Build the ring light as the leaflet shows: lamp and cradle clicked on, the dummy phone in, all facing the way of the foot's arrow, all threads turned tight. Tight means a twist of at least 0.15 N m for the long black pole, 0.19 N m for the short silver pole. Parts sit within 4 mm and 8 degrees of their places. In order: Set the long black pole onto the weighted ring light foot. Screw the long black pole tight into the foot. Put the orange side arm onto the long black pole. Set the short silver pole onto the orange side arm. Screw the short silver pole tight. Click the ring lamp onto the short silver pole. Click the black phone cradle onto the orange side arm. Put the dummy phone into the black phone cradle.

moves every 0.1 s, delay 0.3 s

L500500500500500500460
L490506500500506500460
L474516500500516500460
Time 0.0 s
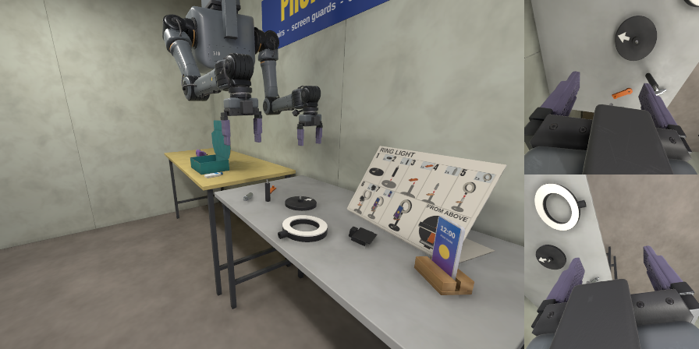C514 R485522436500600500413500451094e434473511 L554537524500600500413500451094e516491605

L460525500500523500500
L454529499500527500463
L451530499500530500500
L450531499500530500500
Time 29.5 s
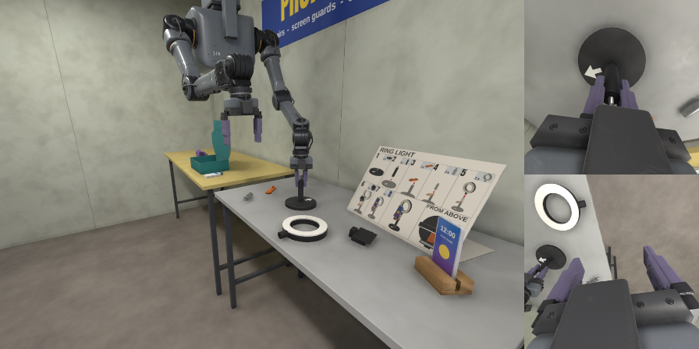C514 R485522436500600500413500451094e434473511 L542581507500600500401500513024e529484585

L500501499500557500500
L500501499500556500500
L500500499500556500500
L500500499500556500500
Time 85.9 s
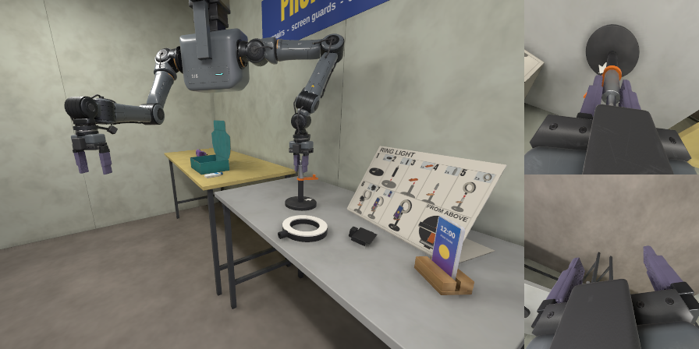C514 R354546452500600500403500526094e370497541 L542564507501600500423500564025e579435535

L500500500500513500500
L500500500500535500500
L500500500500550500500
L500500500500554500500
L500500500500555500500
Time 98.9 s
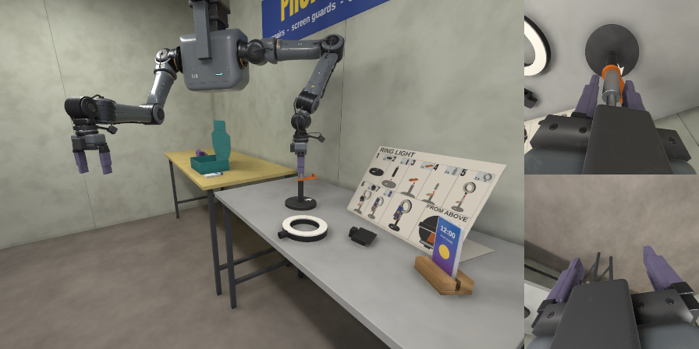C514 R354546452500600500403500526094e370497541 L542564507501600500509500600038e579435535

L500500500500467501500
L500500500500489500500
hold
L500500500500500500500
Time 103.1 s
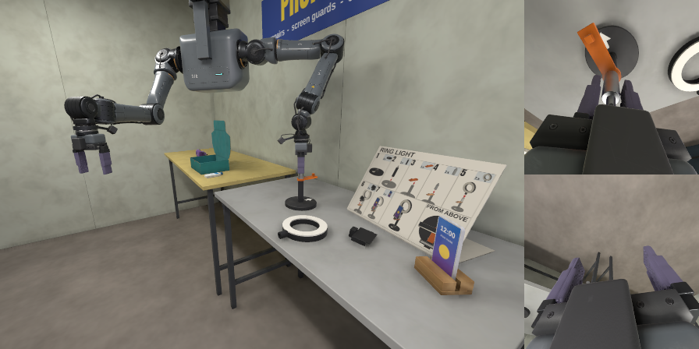C514 R354546452500600500403500526094e370497541 L542565507500600500488500401034e579435535

L500500500500460500483
L500500500500475500500
hold
hold
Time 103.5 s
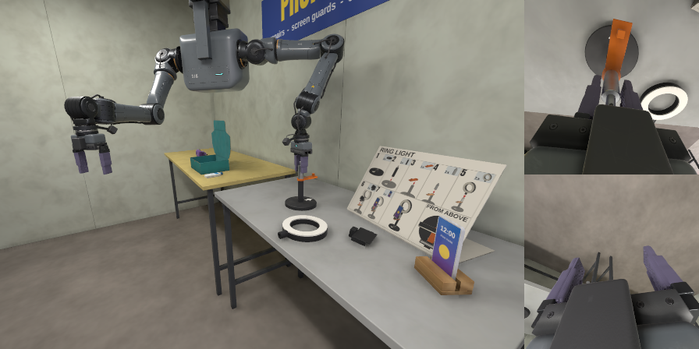C514 R354546452500600500403500526094e370497541 L542564507500600500552500414033e579435535

L500500500499503500500
L500501500500518500500
L500502500500535500500
L500503500500543500500
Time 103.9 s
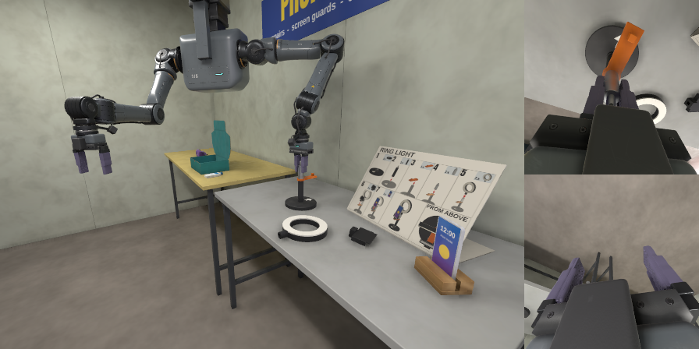C514 R354546452500600500403500526094e370497541 L542564507500600500569500428024e579435535

L501503500500545499500
L501503500500545499500
L500502500500541500500
L500502500500526500500
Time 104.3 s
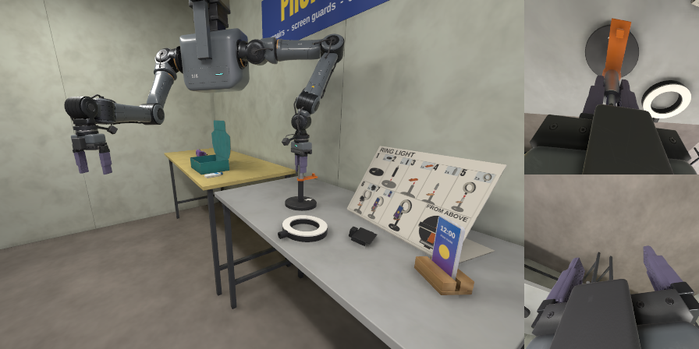C514 R354546452500600500403500526094e370497541 L542565507500600500533500406025e579435535

L500502500500510500500
hold
hold
L500500500500500500500
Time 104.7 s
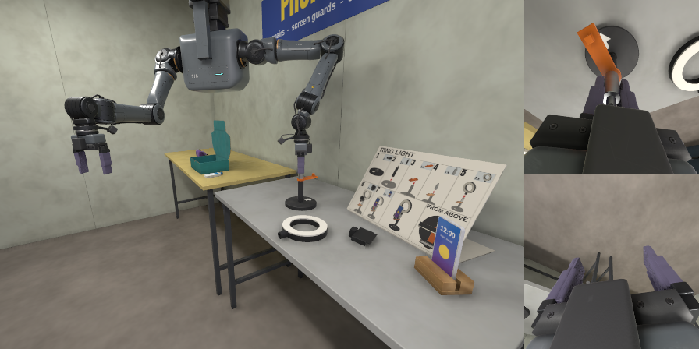C514 R354546452500600500403500526094e370497541 L542565507501600500479500402024e579436535

L500500500500500500490
hold
hold
L500500500500500500516
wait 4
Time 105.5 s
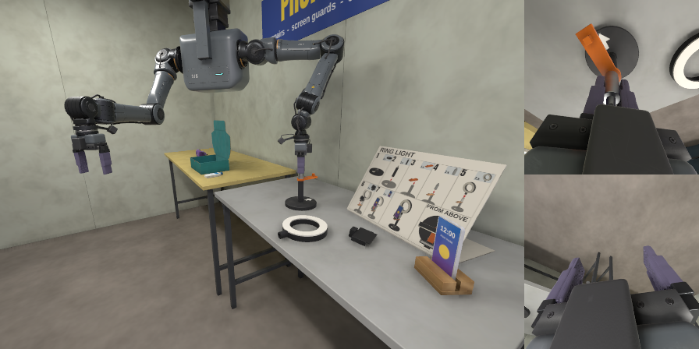C514 R354546452500600500403500526094e370497541 L542565507501600500478500403024e579436535

hold
L499481500500501500500
L500462497499499500510
L503462483495490502500
L503475469491479504500
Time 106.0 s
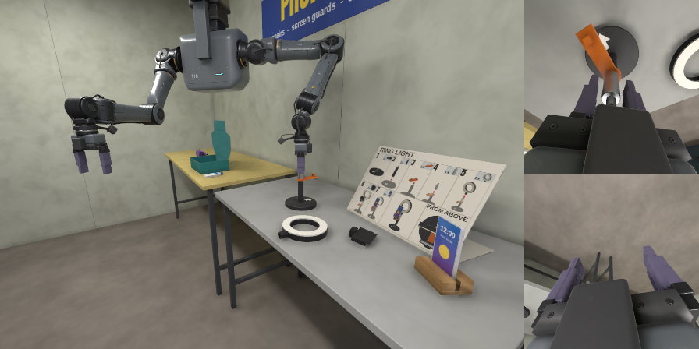C514 R354546452500600500403500526094e370497541 L542564507500600500477500403040e579436535

L504499457487470506500
L507522448485465509500
L507532446485463512500
L507532445485463514500
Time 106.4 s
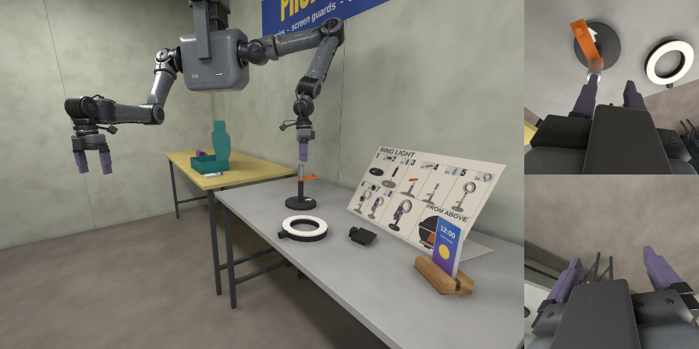C514 R354546452500600500403500526094e370497541 L543550497498599489499489401049e578420534

L507532445485464516500
L507532445485465518500
L507532445485466521500
L508532446486467523500
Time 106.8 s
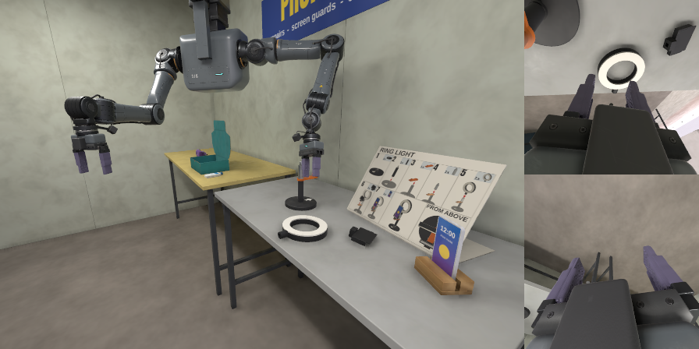C514 R354546452500600500403500526094e370497541 L547564473493593465555474421050e579435534

L507533451488471522500
L506533459490477520500
L503529477494486513500
L501523493497494504500
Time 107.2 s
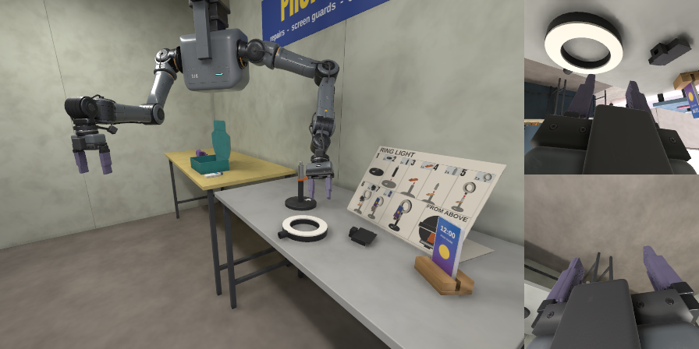C514 R354546452500600500403500526094e370497541 L550578449489580441592487464050e574460536

L501515499
L500508500
L500502500500500500500
hold
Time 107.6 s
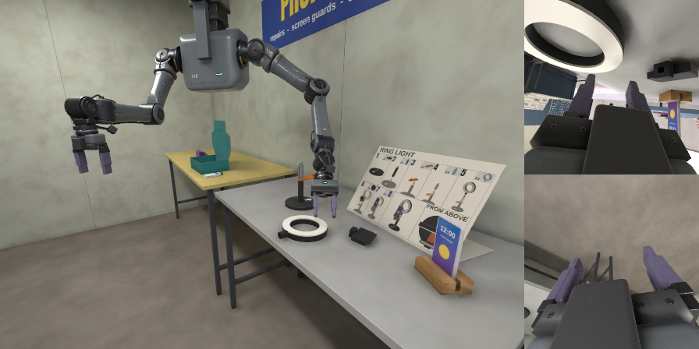C514 R354546452500600500403500526094e370497541 L552589440488573433598500482050e563479535

hold
L500501500
hold
L500502500
L499509500
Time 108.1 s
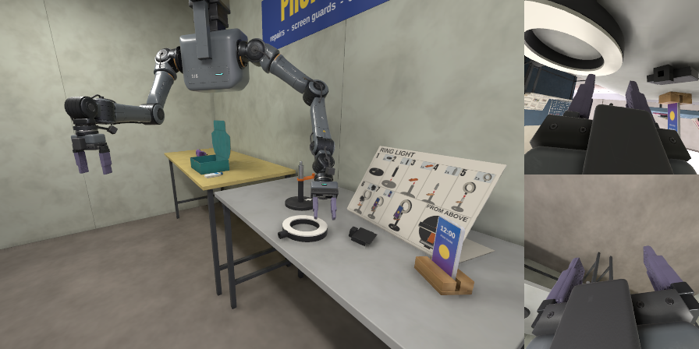C514 R354546452500600500403500526094e370497541 L552590440488573433598500482050e562480535

L498518500
L498521500
L499519500500501500490
L500513501
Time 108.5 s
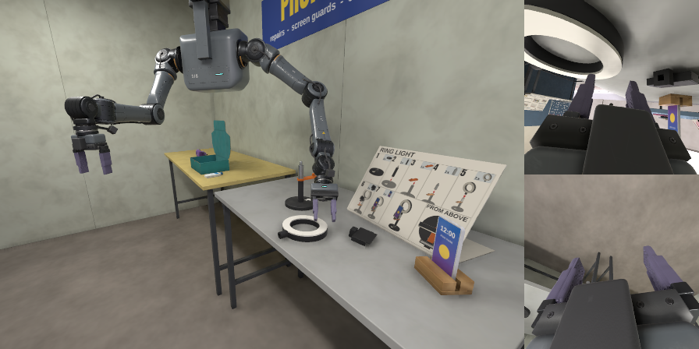C514 R354546452500600500403500526094e370497541 L552593440488573433598500482050e560482534

L500506500
hold
hold
L500500501500500500460
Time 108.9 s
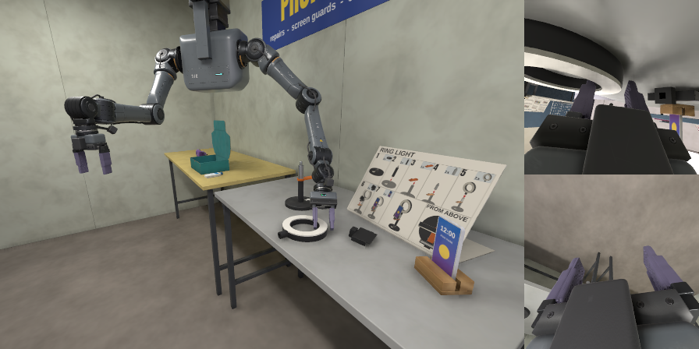C514 R354546452500600500403500526094e370497541 L551600440487573433598500481040e554488532

hold
hold
hold
hold
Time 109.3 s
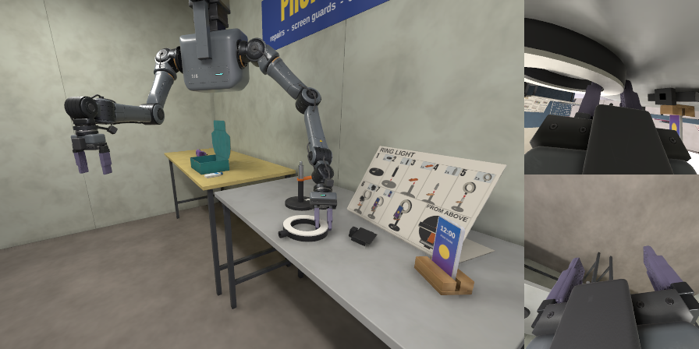C514 R354546452500600500403500526094e370497541 L551600440487573433598500481032e553488532

hold
L500480502501498503500
L500460507503495508500
L500451518508490519500
L494452530513484531500
L491456536518480536500
L491459537521478536500
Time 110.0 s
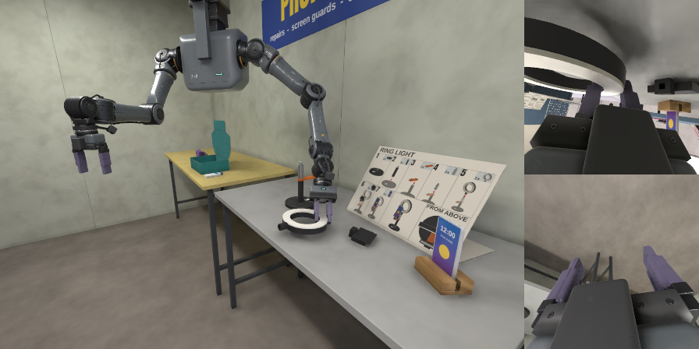C514 R354546452500600500403500526094e370497541 L551592442486574434599505485032e561481535

L492459537524478535500
L492459538526479534500
L492459538528479531500
L491459538531479529500
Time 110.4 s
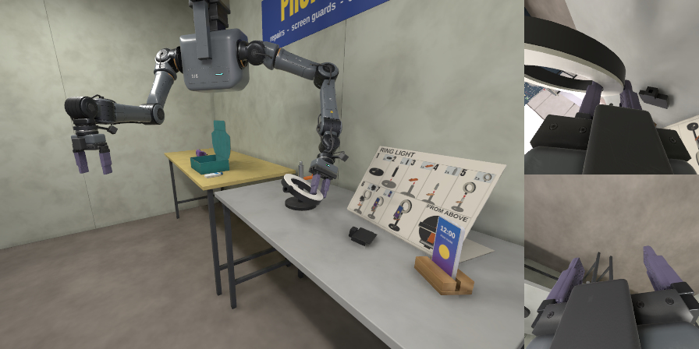C514 R354546452500600500403500526094e370497541 L548572456466577445583552520031e576459541

L491459539533480528500
L492458540535480526500
L493457540537481523500
L494457539539482521500
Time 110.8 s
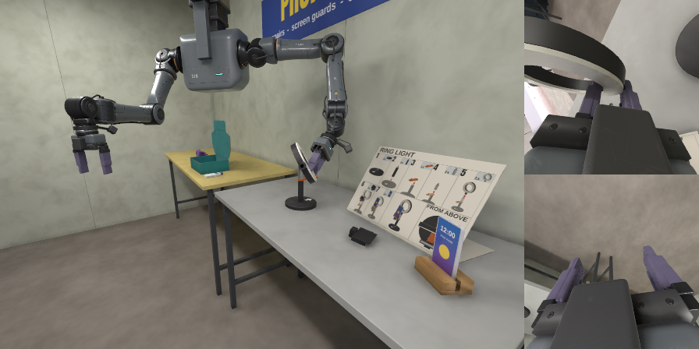C514 R354546452500600500403500526094e370497541 L544554473445575462539563567031e578432532

L494457539540482519500
L494457540541483517500
L495457539542485514500
L495458539544487512500
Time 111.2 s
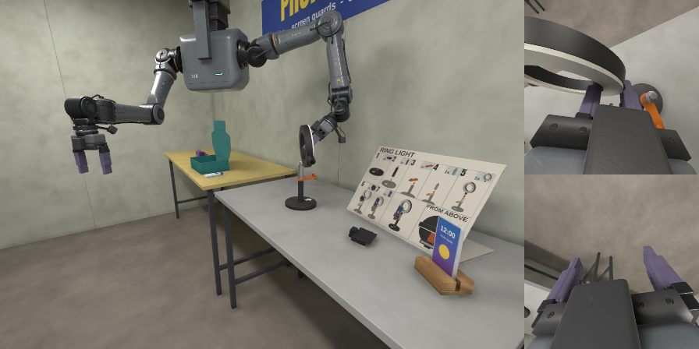C514 R354546452500600500403500526094e370497541 L541536490428567482497522598031e574414526

L495461538543489509500
L496469534539491507500
L498487523526494505500
L499505511513498502500
